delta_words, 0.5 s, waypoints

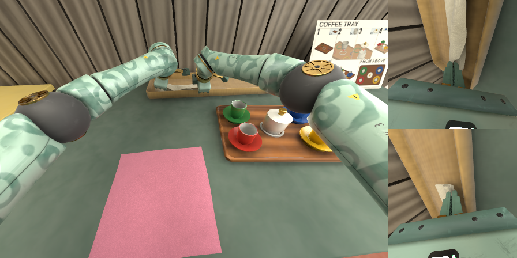R 33 315 586, -6 77 63, 8 63 -77, 2. L -140 277 570, -22 67 71, -21 68 -71, 2. Base. Head -6 46. Camera 342, 0 72 70, 100 0 0

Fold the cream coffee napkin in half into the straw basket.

R right 0 open 1 L left 8 down 11 near 4 tipnear 1 ccw 4 tipright 5 open 1 B500500500 E500500
